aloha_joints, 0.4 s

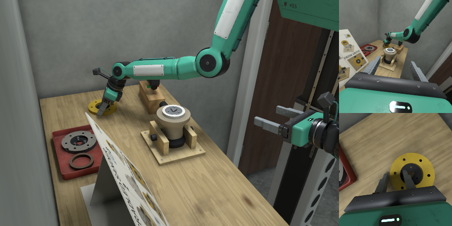R joints 17 2 69 67 1 -51 145, 439 -660 21, 39 -30 -87, -60 -80 1, 42. L joints -18 25 -22 118 93 -61 97, 301 28 292, 0 -99 -17, -100 0 0, 85. Torso joints 931. Base. Camera 954 381 710, -56 -65 -52, -77 63 4
[-0.310, 0.440, -0.382, 2.064, 1.629, -1.066, 1.697, 0.77, 0.302, 0.034, 1.198, 1.175, 0.009, -0.884, 2.536, 0.38, 0.931, 0.000, 0.000, 0.000]

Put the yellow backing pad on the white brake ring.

[-0.310, 0.440, -0.383, 2.064, 1.628, -1.066, 1.697, 0.77, 0.306, 0.032, 1.197, 1.174, -0.007, -0.885, 2.544, 0.02, 0.931, 0.000, 0.000, 0.000]
